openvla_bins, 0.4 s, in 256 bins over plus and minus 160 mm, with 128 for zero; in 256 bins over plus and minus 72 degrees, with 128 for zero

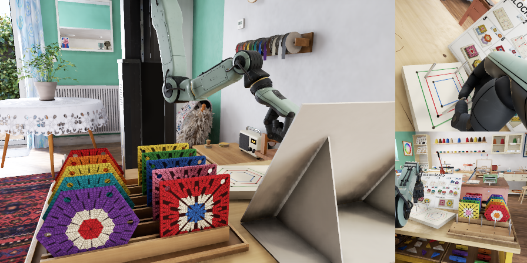R 245 36 814, -2 98 20, 71 15 -68, 0, tips 22 45 128, 25 67 131, 8 52 85, -13 49 76. Camera 304, 2 -98 -20

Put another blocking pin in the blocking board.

129 137 133 128 128 128 0 128 128 128 128 128 128 128 128 128 128 128 128
